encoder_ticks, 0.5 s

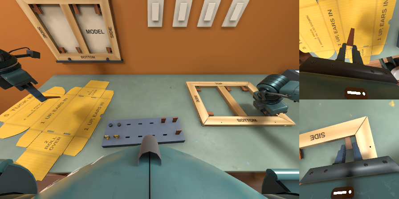R joints 105 80 -121 101 -124 89 117, 394 -569 816, -1 -58 -81, -100 2 0, 22. L joints 130 82 -118 107 -81 99 -6, 381 428 936, 0 0 -100, -50 -87 0, 19. Torso joints 288. Base. Head 0 47. Camera 109 0 1216, 68 0 -73, 0 -100 0
3240,2959,671,3203,643,3057,3380,22,3523,2977,700,3264,1121,3174,1985,19,288,0,0,2048,2048,2584

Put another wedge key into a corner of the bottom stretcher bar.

3263,2970,692,3213,649,3093,3356,21,3523,2977,700,3264,1121,3174,1984,0,288,0,0,2048,2048,2583
